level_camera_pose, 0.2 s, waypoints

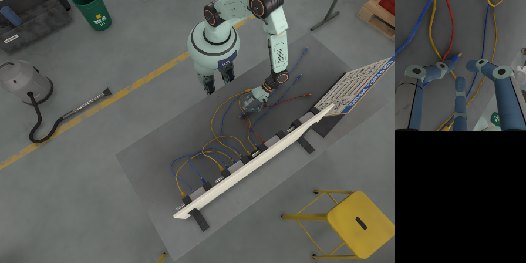R 179 1173 586, -57 74 -35, -77 -34 54, 24, tips 0 -20 146, 17 10 146, -18 10 145. Base. Camera 2083, -8 93 36, 100 8 0
R545793397443574465423466554024t500500500i500500500m500500500 B500500500

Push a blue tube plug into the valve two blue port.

R540797394442573464423465553018t500503498i496497498m504497499
